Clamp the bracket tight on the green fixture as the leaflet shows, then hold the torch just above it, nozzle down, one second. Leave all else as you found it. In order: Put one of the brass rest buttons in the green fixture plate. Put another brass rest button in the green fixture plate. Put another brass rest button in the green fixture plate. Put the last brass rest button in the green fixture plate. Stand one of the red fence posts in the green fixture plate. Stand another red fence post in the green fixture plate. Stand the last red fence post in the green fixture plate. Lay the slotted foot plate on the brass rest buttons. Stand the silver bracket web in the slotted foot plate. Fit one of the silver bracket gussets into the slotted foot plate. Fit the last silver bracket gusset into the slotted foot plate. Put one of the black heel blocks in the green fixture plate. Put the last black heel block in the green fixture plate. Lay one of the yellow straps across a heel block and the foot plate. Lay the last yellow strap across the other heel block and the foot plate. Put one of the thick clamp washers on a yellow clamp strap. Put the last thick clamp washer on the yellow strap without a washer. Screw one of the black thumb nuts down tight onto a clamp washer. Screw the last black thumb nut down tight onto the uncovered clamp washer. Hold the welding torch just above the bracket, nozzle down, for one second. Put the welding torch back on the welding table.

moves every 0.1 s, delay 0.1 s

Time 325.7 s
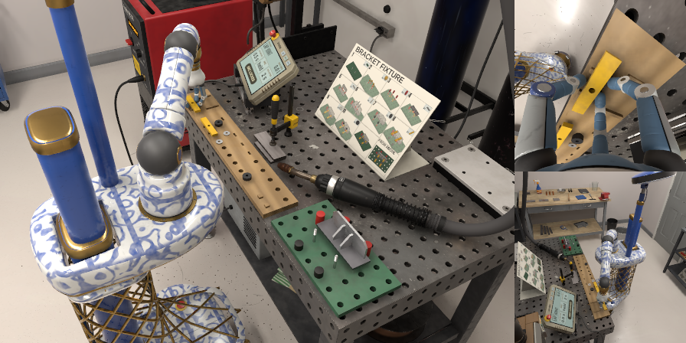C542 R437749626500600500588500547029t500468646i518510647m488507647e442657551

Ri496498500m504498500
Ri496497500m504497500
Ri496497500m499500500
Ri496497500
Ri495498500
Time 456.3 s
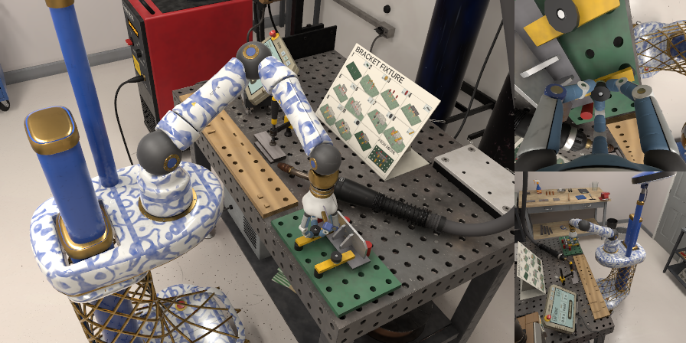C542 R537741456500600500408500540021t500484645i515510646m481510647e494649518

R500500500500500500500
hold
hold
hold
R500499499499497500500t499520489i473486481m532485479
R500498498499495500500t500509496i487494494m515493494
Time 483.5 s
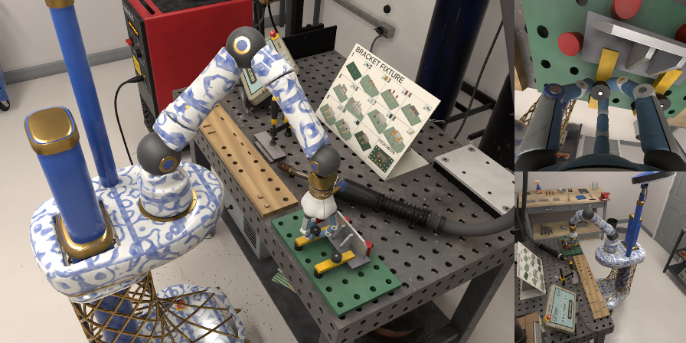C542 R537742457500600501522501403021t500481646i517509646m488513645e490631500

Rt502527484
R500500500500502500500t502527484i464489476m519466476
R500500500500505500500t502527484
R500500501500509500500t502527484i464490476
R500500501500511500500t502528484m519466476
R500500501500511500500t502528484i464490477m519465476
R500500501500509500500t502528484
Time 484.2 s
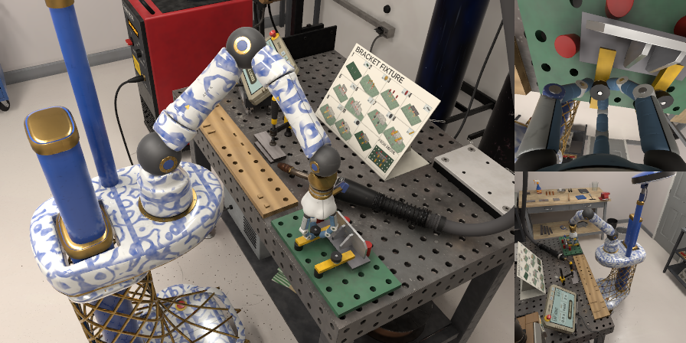C542 R537743457500600501514501401021t500480646i517509646m488512645e490631501

R500500501499507500500t502528484i464491477m518464475
R500500501499505500500t502528484
R500500500500498500500t502528484
Rt502528484
Rt502528484
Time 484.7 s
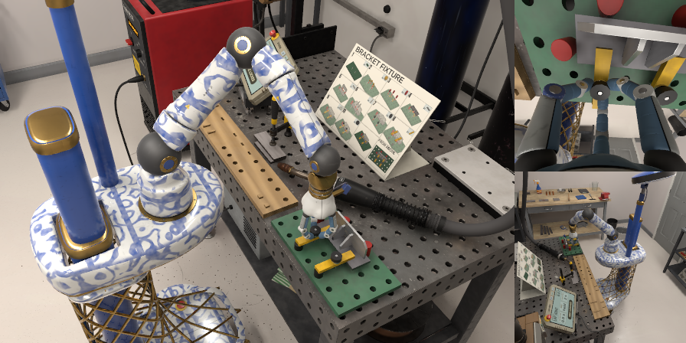C542 R537743456500600501510501401021t500480646i515511646m487511645e490631501

R500500501500502500500t502528484i467488478m518465476
Rt502528484
R500499501500501500500t501515493i482493491m513481489
R500499501500499500500t500501500i499500500m501500500
R500499501500496500500t500499500i500501500m499500500
R500498501500494500500t500499500i501501500m498500500
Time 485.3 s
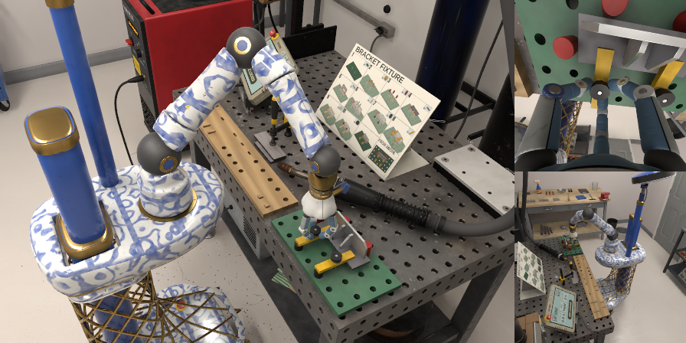C542 R537742457500600501512501401024t500479647i516512647m487513646e490631501

R500493500500494500500t500498499i501501499m498499499
R500483500t500497499i501501499m498499499
R502473502t500492500i508503500m491502500
R507465505500501500500t500487500i513505500m484506500
R520470511500505500500t500484500i516507500m482508501
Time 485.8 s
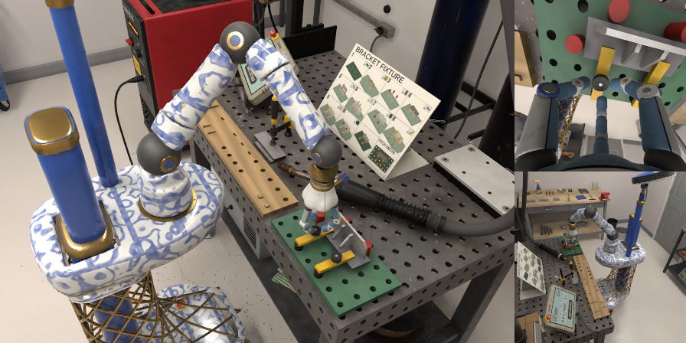C542 R537734457500600501519501402036t500473646i521515646m480514646e486628500

R535483520500512501500t500483500i517508500m482508501
R546495527499516501500t500482500i517509500m483508500e520526518
R550500530499516500500t500482500i517509500m484509500e523531517
R550501530500516499500t500482500i517509500m484509500e523532512
R550501530500516499500t500482500i516509500m484510500e524532507
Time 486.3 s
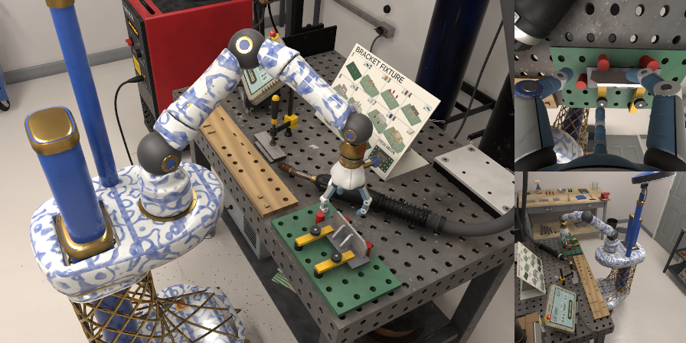C542 R559727471499600500493500400097t500442647i548528647m452528647e493638508

R551501530500516499500t500485500i516509500m484509500e525533502
R551501530501516499500t500486500i514508500m486508500e526535496
R549504529501516499500t500491500
R548507528501516499500t500495500
R536515522501512499500
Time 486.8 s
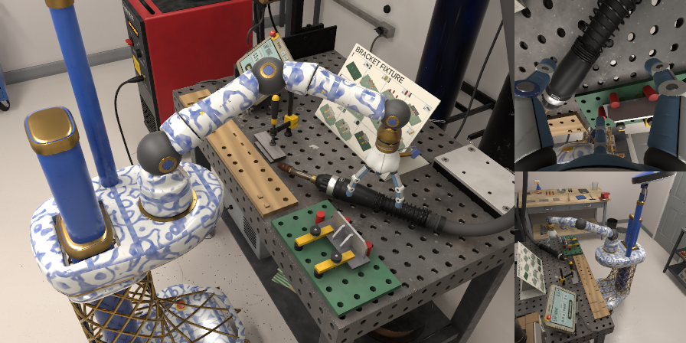C542 R582728485499600499468499405139t500423647i567539647m433539647e504653507

R521524512
R508526504501502498500
R502521501
R500515500
R500509500
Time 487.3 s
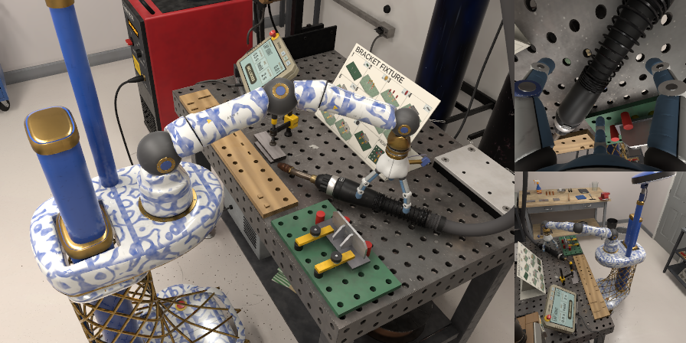C542 R590738490500600500460500408140t500422647i568539647m433539647e511666502

R500505500
hold
hold
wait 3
R501506500500502500500t500506500i496498500m504498500
R501512499500505500500
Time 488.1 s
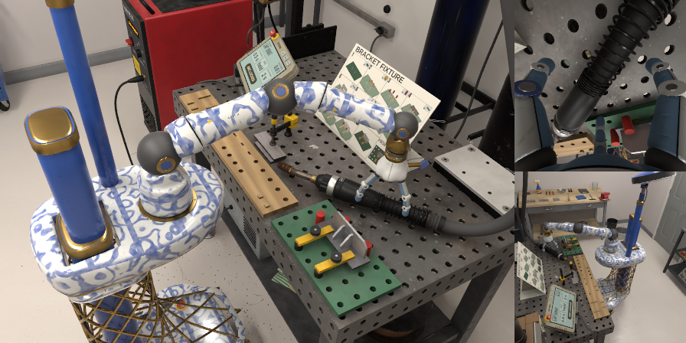C542 R590740490500600500460500408140t500422647i567539647m433539647e511666503

R501518499500506501500i497498500
R501521499500506500500t500502500i497498500m503498500
R501521500500504500500i497498500m503498500
R500519500500502500500t500502500i497498500m503498500
R500514499t500503500i497498500m503498500
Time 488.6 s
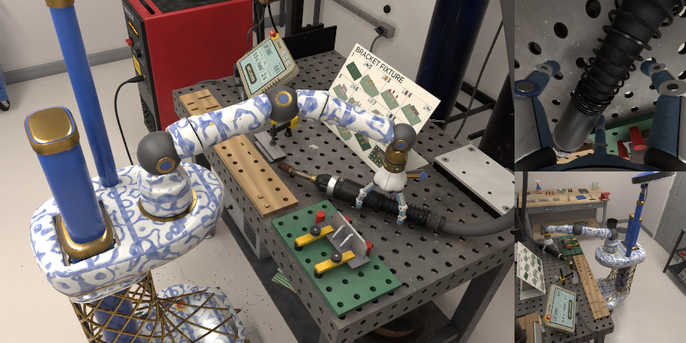C542 R591750490499600500452500412126t500429647i561535647m439535647e512672502

R499511499t500503500i497498500m503498500
Rt500503500m503498500
R500501501t500503500i497498500m503498500
Ri497498500m503498500
R500500500t500503500i497498500m503498500
Rt500503500i497498500m503498500
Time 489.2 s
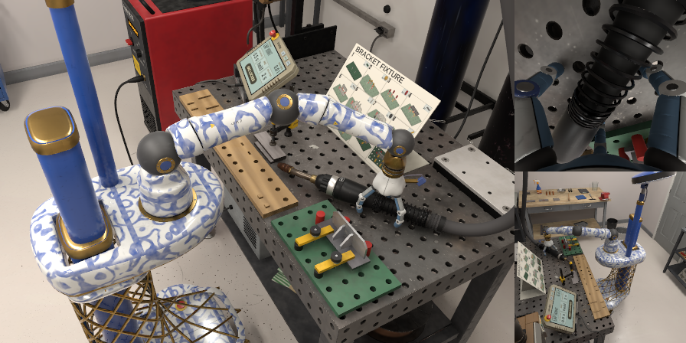C542 R591754489500600500452500412114t500434647i556532647m444533647e513674502

Rt500503500i497498500m504498500
Rt500503500i497498500m504498500
Rt500503500i497498500m504497500
Rt500503500i497498500m504497500
Rt500503500i496498500m504497500
Rt500503500m504497500
Rt500503500i496498500m504497500
Rt500503500i496498500m504497500
Rt500503500i496498500m504496501
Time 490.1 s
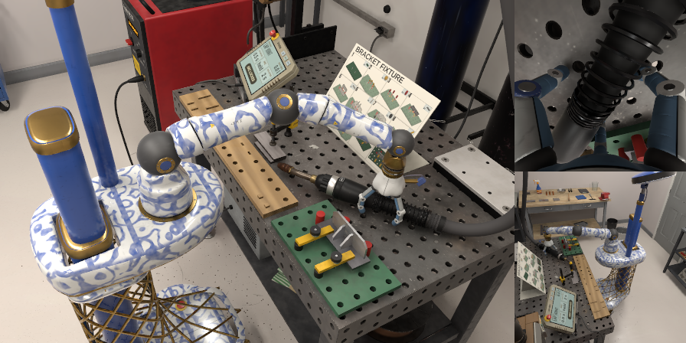C542 R591754489500600500452500412098t500442647i549528647m451529646e513674503

Rt500503500i496498500m504496501
Rt500503500i496498500m504496500
Rt500503500i496498500
Rt500503500i496498500m503497500
Rt500503500i496497500m504496500
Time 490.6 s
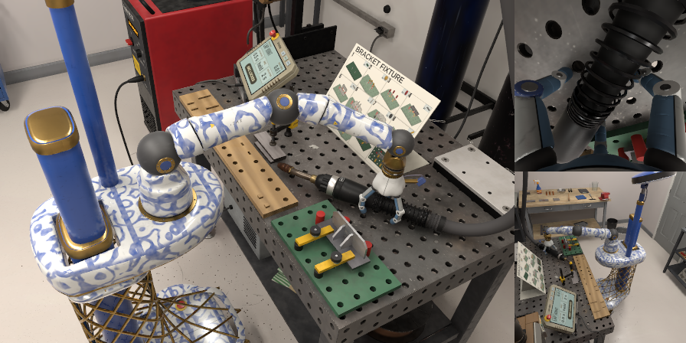C542 R591754489500600500452500412087t500447647i542525647m455528646e513674503

Rt500504500i496497500
Rt500505500i496497500
Rt500505500i495498500m504496500
Rt500505500i495498500
Rt500505500i495497500
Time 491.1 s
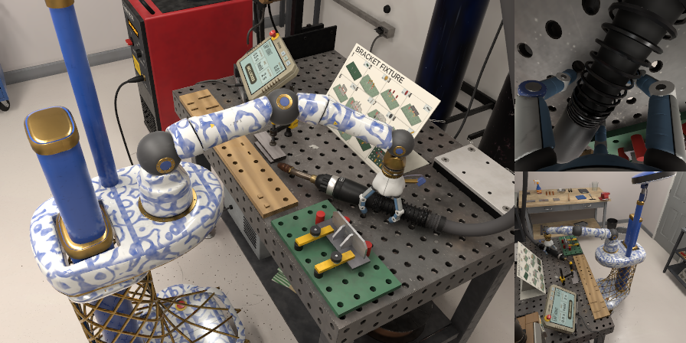C542 R591754489500600500452500412077t500454647i537521647m457527646e513674503

Rt500505500i495497500m504496501
Rt500505500i500499500
Rt500505500m504496500
Rt500505500
Rt500506500
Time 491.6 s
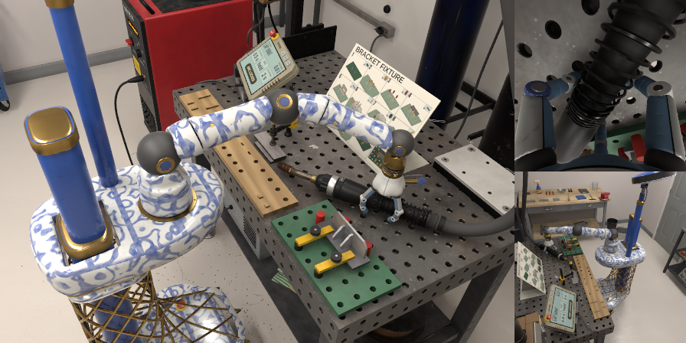C542 R591754489500600500452500412068t500463647i534520647m460526647e513674502

Rt500500499m503496500
Rm503495500
Rt500499500
hold
Rm503495500
hold
Rt500505498i494496498m505495499
Rt500516495i480488493m518487495
Rt500526491i469482486m530480489
Rt500528489i470480484m530479487
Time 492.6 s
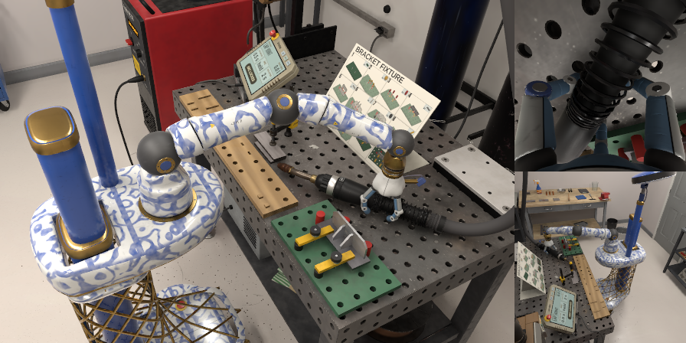C542 R591754489499600500452500412055t500464646i527518645m469523645e513674502

Rt500530488i476479486m521480490
Rt500530488i484479489m511481494
Rt500528490i487478491m507481496
Ri488477490m506480495
hold
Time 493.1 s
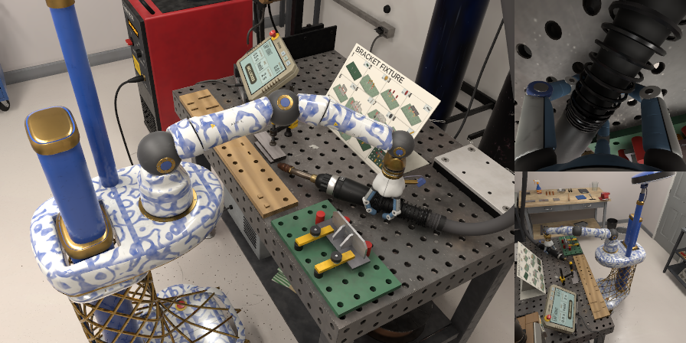C542 R591755489499600500453500412040t500467645i516517643m482520642e513674502

Rt500528489i489475489m506479494
Re500492495
Rt500529489i490475490m505479495e501487489
R500497500500501500500i491475490m504479496e501487487
Re501488486
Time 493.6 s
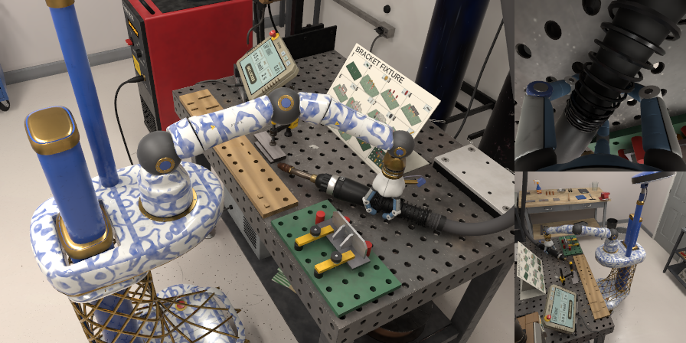C542 R591755489500600500452500412040t500466645i516516643m482519642e513672500

R500490501i492474489m502478495
R500480501t500529488m502478495
R500464501499501499500i493473490m501479496
R500448499499501497500
R499440498498499494500t500530488i482483487m517484489
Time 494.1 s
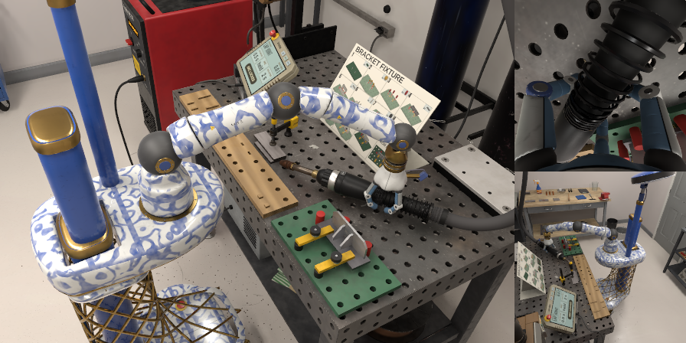C542 R591744489501600499452500412040t500464646i515515643m480517644e511662498

R499431497497497491500
R500429497497495489500
R500432496497495489500
R500437495496495488500t500528489i488479489m510487493
R500437494494494485500
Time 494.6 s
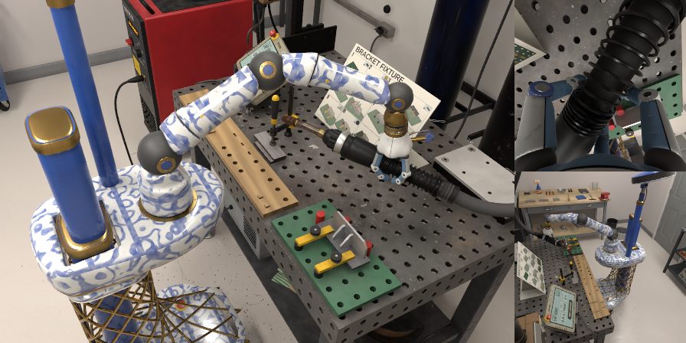C542 R592716488516599494457502410031t500469645i508521640m488513640e502646500

R499436493493494483500
R500437493493493483500
R500439492494493483500
R501439491494493482500
R500442491494493482500
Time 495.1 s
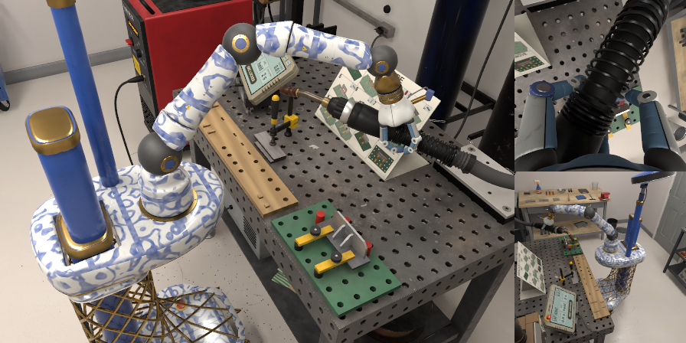C542 R593687483543590488469502405030t500469645i505522639m489511639e487629501

R500447493493493481500
R500451493493493480500
R500453493493493479500
R500455492493492479500
R500458492493492480500
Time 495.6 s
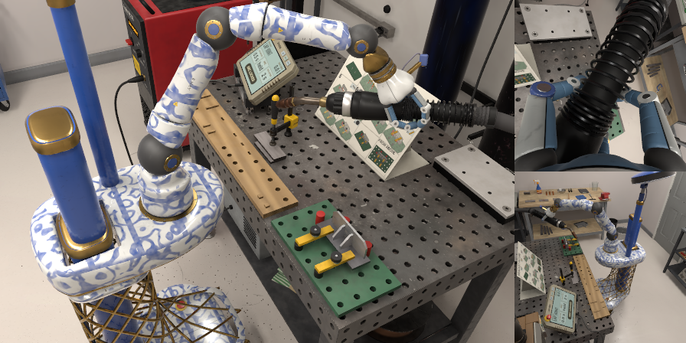C542 R595664479568572484480498402030t500470645i504522639m489511640e473618498

R500460493494492479500
R499462493494492479500
R499467493494491479500
R500470494495491479500
R501475494495491479500i494477492m507491495
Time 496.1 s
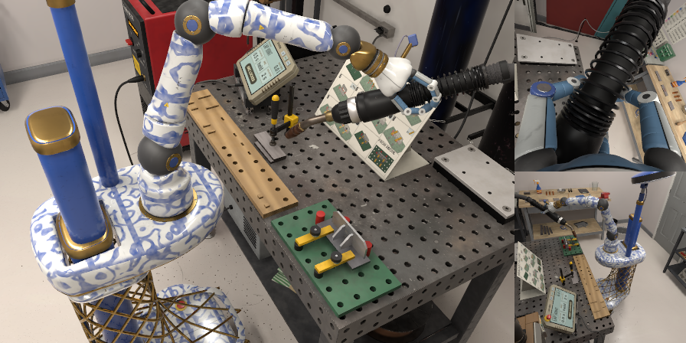C542 R597648474587547487490490401030t500470645i504522639m489512640e462612492

R500479493495491480500
R498483494496491480500
R496483496496491480500
R495484500497491479500
R497488503497490480500
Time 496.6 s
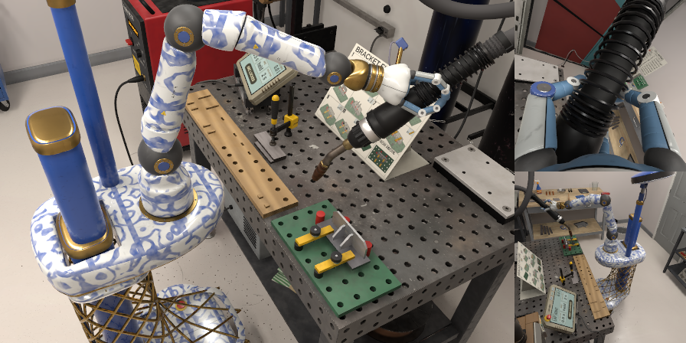C542 R599640468598517494498478402030t500469646i504522639m489512640e459608477

R498492503498491483500
R498494501499492486500
R497494500500493489500
R498495500501494492500
R498495500502496494500
